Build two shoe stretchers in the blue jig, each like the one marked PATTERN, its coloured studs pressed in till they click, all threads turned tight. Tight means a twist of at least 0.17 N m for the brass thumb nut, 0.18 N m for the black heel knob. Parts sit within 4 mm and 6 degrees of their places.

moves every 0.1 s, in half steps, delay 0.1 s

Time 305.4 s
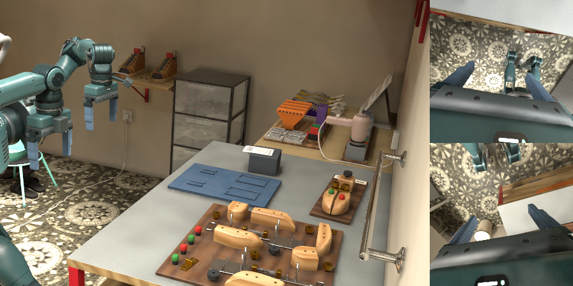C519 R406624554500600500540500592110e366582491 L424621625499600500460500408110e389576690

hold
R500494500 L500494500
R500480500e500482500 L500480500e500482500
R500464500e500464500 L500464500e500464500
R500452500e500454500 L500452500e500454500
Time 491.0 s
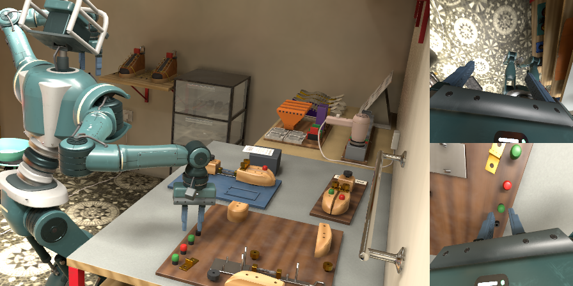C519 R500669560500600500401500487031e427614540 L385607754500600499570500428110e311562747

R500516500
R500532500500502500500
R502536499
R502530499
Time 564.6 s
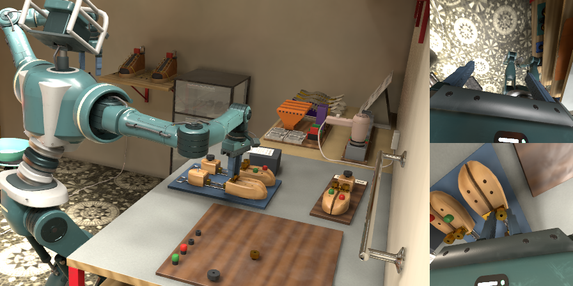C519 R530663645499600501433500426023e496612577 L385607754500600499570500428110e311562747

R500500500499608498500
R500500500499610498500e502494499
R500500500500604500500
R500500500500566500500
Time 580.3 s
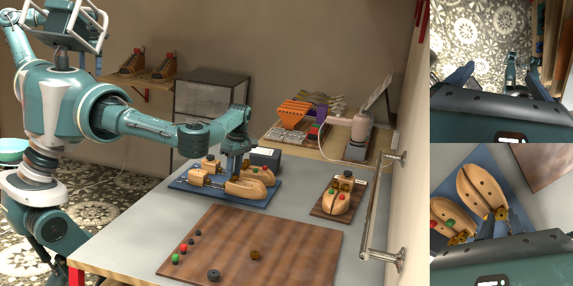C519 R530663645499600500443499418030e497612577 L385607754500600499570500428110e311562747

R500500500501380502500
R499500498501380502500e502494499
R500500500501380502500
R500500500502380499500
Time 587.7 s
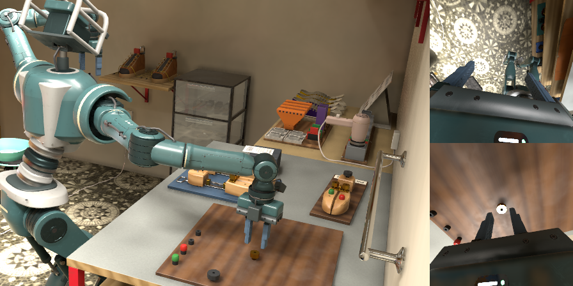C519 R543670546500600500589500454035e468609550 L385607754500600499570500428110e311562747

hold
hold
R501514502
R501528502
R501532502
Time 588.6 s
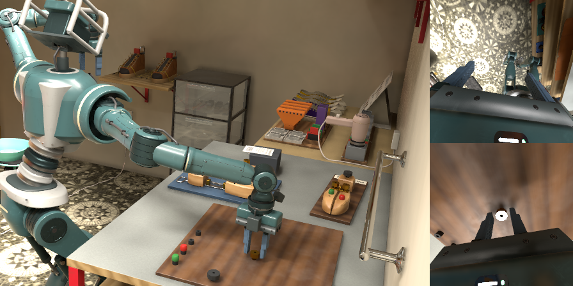C519 R543677546500600500589500454035e469609550 L385607754500600499570500428110e311562747

hold
R500500500502502499483
hold
R500500500500500500500
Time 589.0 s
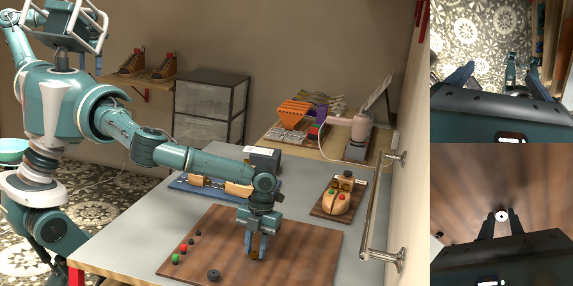C519 R543677546500600500589500454025e469609550 L385607754500600499570500428110e311562747

hold
R501486502500494500500
R499462503500488500500e493504493
R498434511500470500500
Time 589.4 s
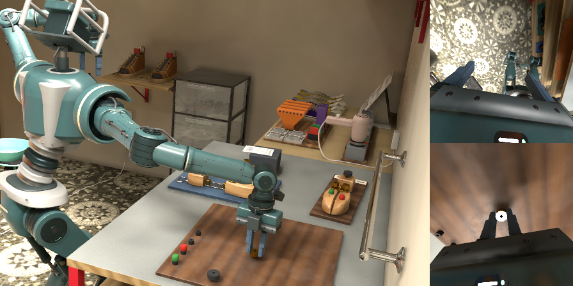C519 R543675546500600500590500456023e469609550 L385607754500600499570500428110e311562747

R498412530500444500500
R494410558501426502500
R493428590501418502500
R491454612501416502500e510502505
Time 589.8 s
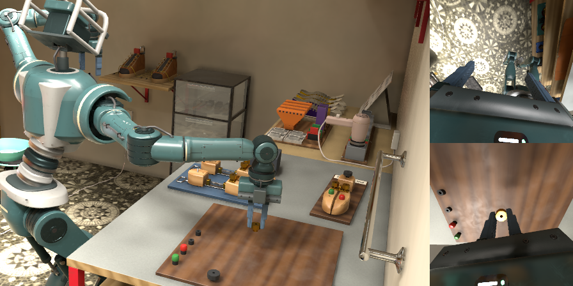C519 R542658555501600500600499498023e467608549 L385607754500600499570500428110e311562747

R490478625501416502500e518506510
R491492627501416502500e523504514
R489498628501416502500e532502520
R489502628501418502500
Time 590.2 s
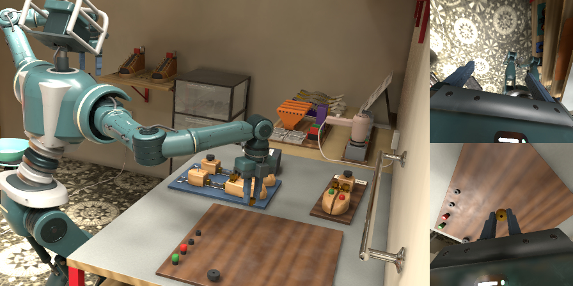C519 R540653581500600500582500557023e470609551 L385607754500600499570500428110e311562747

R489502628501418502500
R489500628503416501500
R490500625503418501500
R489500628500416500500
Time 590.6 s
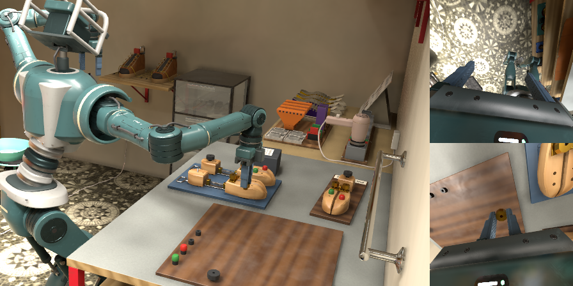C519 R537653608500600500533500594023e480609558 L385607754500600499570500428110e311562747

R490500630500416500500
R489500628501416502500
R490500625501416502500e557502575
R490502615502424499500e548498576
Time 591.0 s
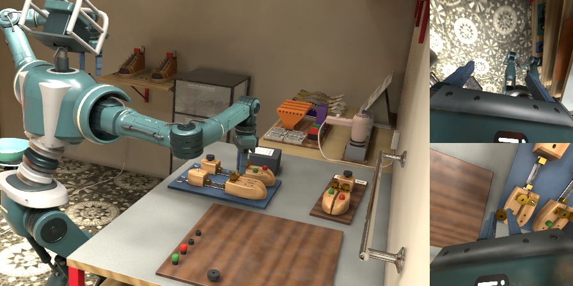C519 R535653636499600500471500596023e492610571 L385607754500600499570500428110e311562747

R491504598502438499500e537498566
R494514565501458502500
R498528527500480500500
R499530506
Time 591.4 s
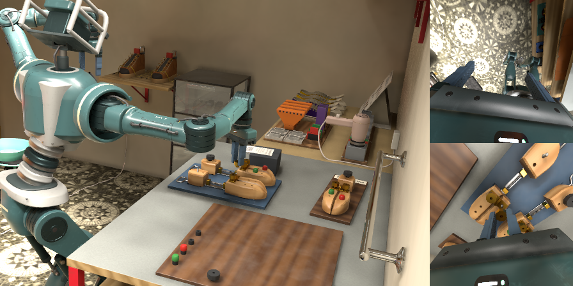C519 R533655654499600500436499577023e501610586 L385608755500600499570500428110e311562747

hold
hold
hold
R499504498
R500510496503500501500
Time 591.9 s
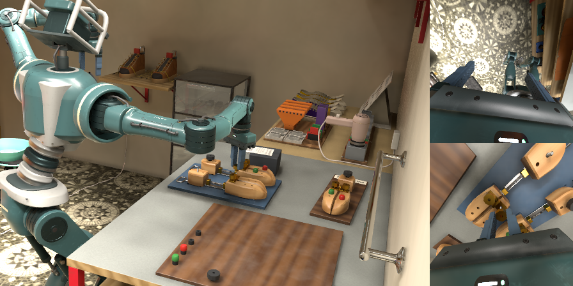C519 R533658654500600500435500576023e501611586 L385607754500600499570500428110e311562747

R499520498
R499524498
R500516500
hold
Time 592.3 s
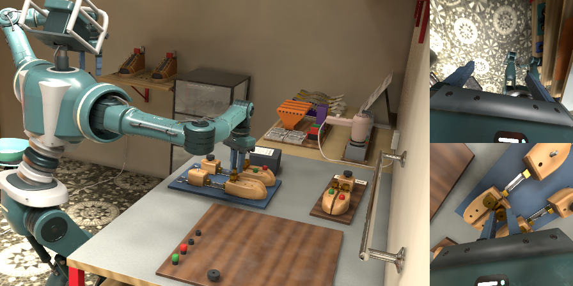C519 R533662653499600501435499576023e500612585 L385607754500600499570500428110e311562747

hold
R500500500500544500500
R500500500500590500500
R500500500500608500500
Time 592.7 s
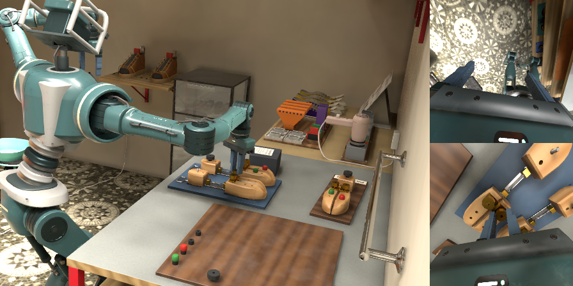C519 R533663653500600501445499583023e500612585 L385607754500600499570500428110e311562747

R500500500502606499500
R500500500502606499500
R498500501500604500500e502494499
R498500501500580500500
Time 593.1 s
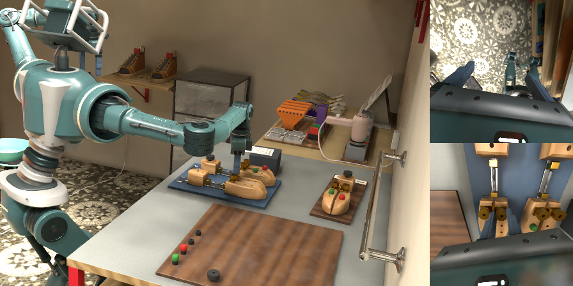C519 R533663653500600502520498598023e500613584 L385607754500600499570500428110e311562747

R498500501502552499500
R498500501500538500500
R498500501500536500500
R498500501503536501500
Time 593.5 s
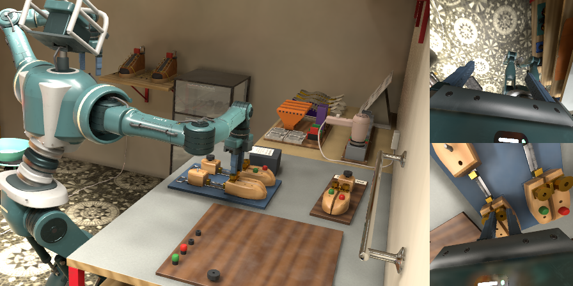C519 R533663653501600501561499579023e500612585 L385607754500600499570500428110e311562747

R498500501503540501500
R499500503500564500500
R499500503500590500500
R499500503502604499500
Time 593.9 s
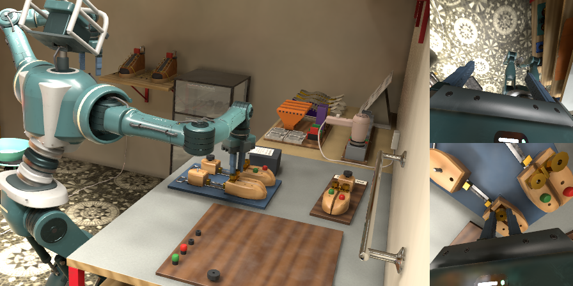C519 R533663653501600501585499553023e500612585 L385607754500600499570500428110e311562747

R501500502502606499500
R501500502502608499500
R501500502502606499500e502492499
R501500502502608499500
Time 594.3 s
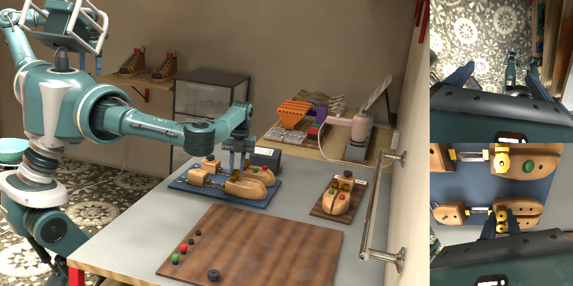C519 R533663653501600501598499479023e500613585 L385607754500600499570500428110e311562747

R501500502502610499500
R501500502502608499500
R501500502502608499500
R501500502502608499500
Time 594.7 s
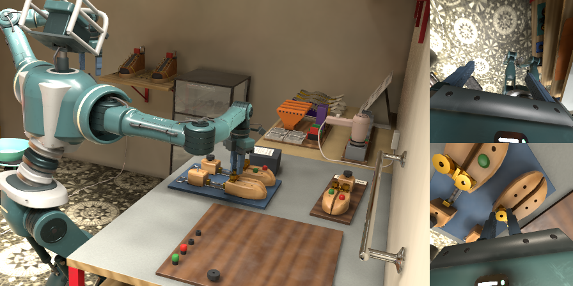C519 R533663653501600501553500415023e500612585 L385607754500600499570500428110e311562747

R501500502500608500500
R501500502500608500500
R503500501502608499500
R502500499502606499500
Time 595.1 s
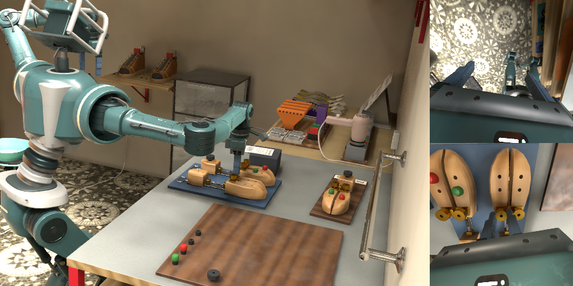C519 R533663653500600500476500403023e501613585 L385607754500600499570500428110e311562747

R502500499502608499500e501492497
R500500500502608499500
R500500500502608499500
R500500500500608500500
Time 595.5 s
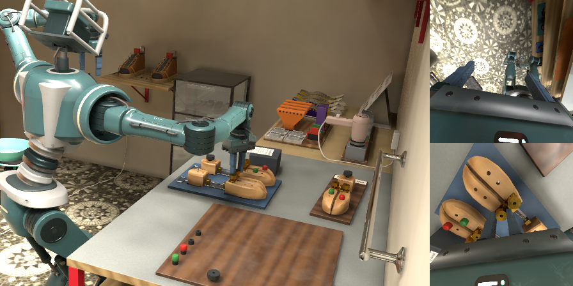C519 R533663653500600501414500448023e500612585 L385607754500600499570500428110e311562747

R500500500500600500500
R500500500500564500500
R500500500500526500500
hold
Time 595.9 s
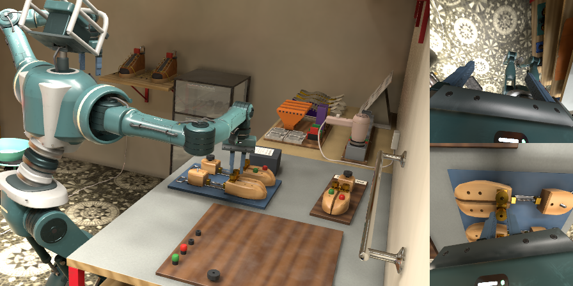C519 R533663653500600501401499512023e500612585 L385607754500600499570500428110e311562747

hold
R500500500500500500510
R500500500500500500507
hold
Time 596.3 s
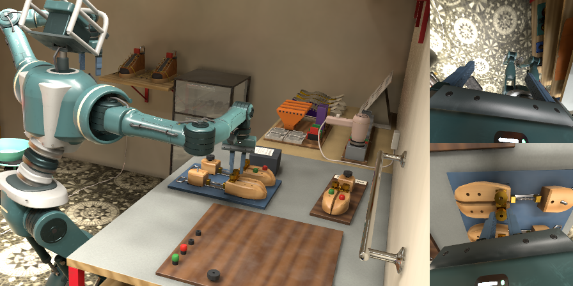C519 R533663653500600501401499514028e500612585 L385607754500600499570500428110e311562747

hold
R500500500500496500500
R500496500500484500500
R500494500501466497500
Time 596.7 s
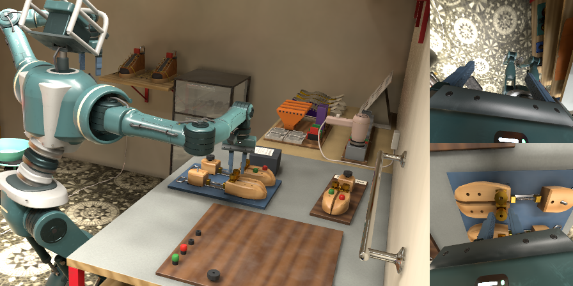C519 R533663653500600501401499513030e500612585 L385607754500600499570500428110e311562747

R500492500501436497500
R500494500500410500500
R500498500498396501500
R501500502498394501500
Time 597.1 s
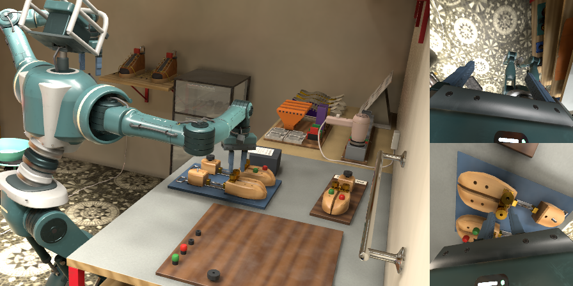C519 R533662653501600501405501470030e500612585 L385607754500600499570500428110e311562747

R500500500500394500500
R500500500500392500500e500496500
R500500500500394500500
R500500500500394500500
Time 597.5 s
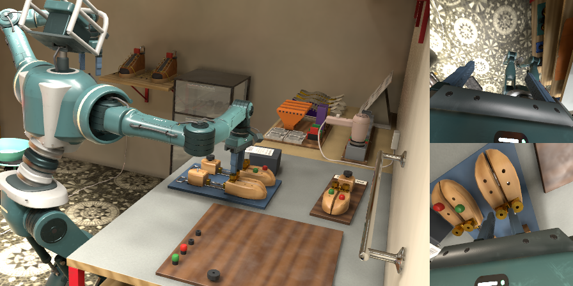C519 R533661653500600501454501411030e500612585 L385607754500600499570500428110e311562747

R500502500500392500500
R500500500500394500500
R500502500500394500500
R500502500500394500500e501494497
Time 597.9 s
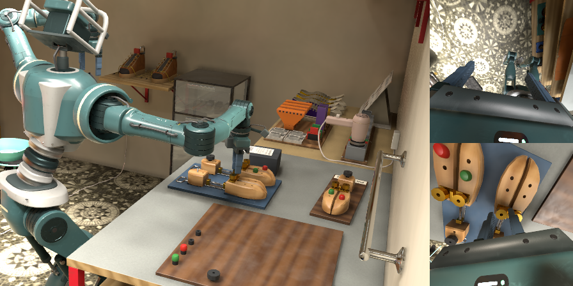C519 R533662653500600501530501405030e500613585 L385607754500600499570500428110e311562747

R500504500500394500500
R500502500499392498500
R500502500499392498500
R500498500500394500500
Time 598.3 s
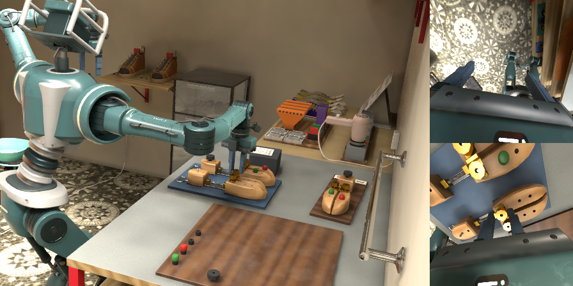C519 R533662653501600501589500454030e500612585 L385607754500600499570500428110e311562747

R500496500498394501500
R500496500498394501500
R500498500500392500500
R500500500500394500500e501492497
